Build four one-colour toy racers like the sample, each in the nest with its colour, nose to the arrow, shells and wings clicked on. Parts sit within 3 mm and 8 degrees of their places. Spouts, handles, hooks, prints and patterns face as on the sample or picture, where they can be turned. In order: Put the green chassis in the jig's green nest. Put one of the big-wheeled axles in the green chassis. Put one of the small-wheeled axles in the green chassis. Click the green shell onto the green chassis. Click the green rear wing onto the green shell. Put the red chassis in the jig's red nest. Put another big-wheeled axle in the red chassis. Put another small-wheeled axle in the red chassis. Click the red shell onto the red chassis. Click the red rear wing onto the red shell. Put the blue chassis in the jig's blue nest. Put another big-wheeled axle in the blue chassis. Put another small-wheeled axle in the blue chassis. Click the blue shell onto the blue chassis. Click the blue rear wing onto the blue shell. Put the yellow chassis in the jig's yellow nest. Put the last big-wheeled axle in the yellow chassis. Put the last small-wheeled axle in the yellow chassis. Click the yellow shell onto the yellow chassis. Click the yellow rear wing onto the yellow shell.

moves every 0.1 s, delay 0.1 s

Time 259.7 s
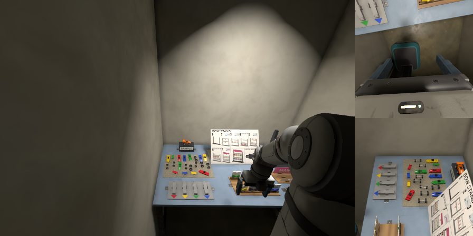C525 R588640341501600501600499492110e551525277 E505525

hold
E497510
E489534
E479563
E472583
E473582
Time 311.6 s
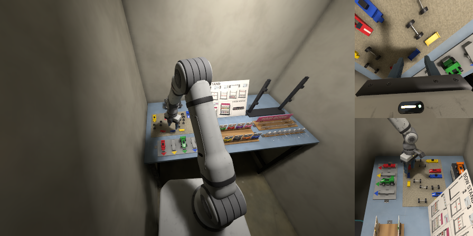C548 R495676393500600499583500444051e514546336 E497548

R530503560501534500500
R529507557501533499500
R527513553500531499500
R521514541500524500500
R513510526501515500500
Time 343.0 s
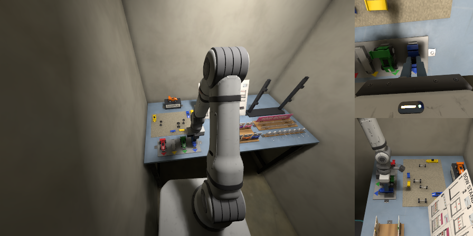C548 R530681363500600500599500512011e532536329 E497548

R501501500496500500500
R500503501
R499504501
R500503501501500500500
R500502500503500500500
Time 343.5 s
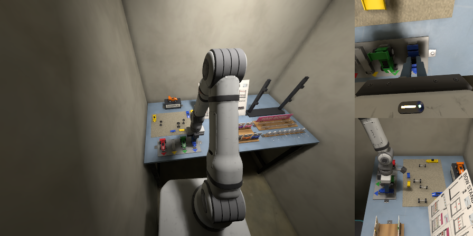C548 R530682363500600495599500512011e532538331 E497548

R500501499504500500500
R500501499503500500500
hold
hold
hold
R500500500500500500510
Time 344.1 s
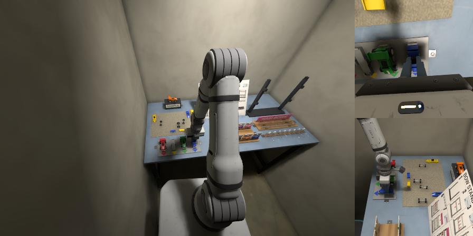C548 R530683363500600500599500512011e532537331 E497548

R500500500500500500508
hold
hold
R500497500
R500493501
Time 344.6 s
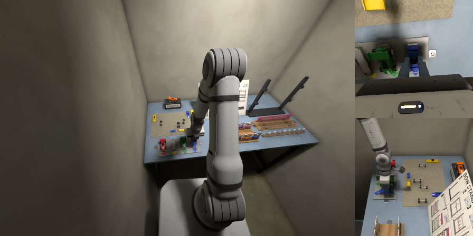C548 R530683363500600500599500512019e532537331 E497548

R501487505500505500500
R503482513500512500500
R505484524500522500532
R507491535500531500500
R508498541500538500500
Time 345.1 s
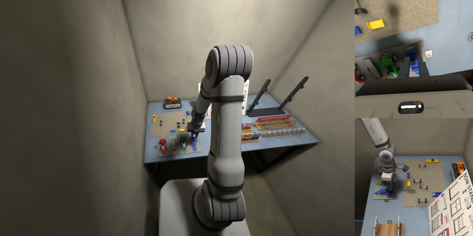C548 R531676370500600500600500491019e533535328 E497548

R509500544500540500500
R509500543500540499500
R509500544500540499500
R508501544501540499500
R508503543501541500500
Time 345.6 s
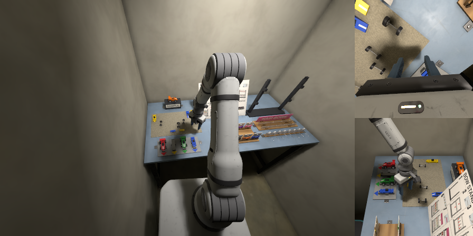C548 R536676392500600499570499429051e536542336 E497548

R508507541500539500500
R508512539500536500500
R507513531500528499500
R504510519501518500500
R502505508501509500500
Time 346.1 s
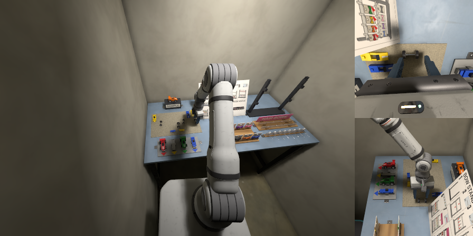C548 R540681411500600499517499402051e538554346 E497548

hold
R500500501
hold
hold
R499508500500499500500
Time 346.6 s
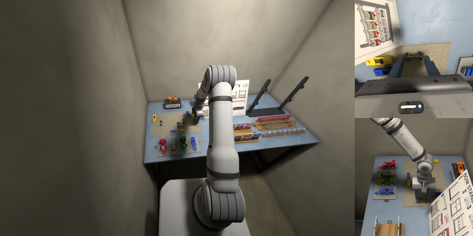C548 R540682412500600500512500401051e539556348 E497548

R499516501
R500517501500499500500
R500511500500499500482
R500505499
R500503500
